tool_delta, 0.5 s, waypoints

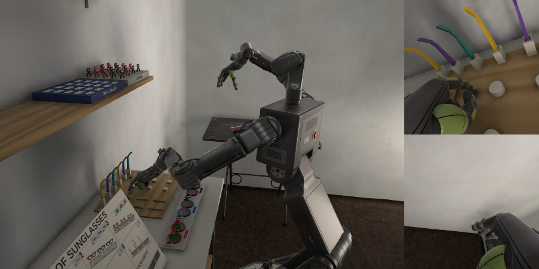R 142 330 1679, 0 100 0, -77 0 64, 96, tips 15 -12 123, 21 106 124, 4 106 125, -13 107 122, -28 104 102. L -273 766 1303, -15 99 2, 93 14 35, 0, tips 33 -78 94, 29 -111 121, 5 -40 64, -10 -37 59, -22 -37 55. Base. Camera 782, 0 34 94, 100 -1 0

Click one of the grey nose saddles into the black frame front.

R500500500500500500500 L502535480499500500500t501500500i499504502r500500500l501500500 B500500500
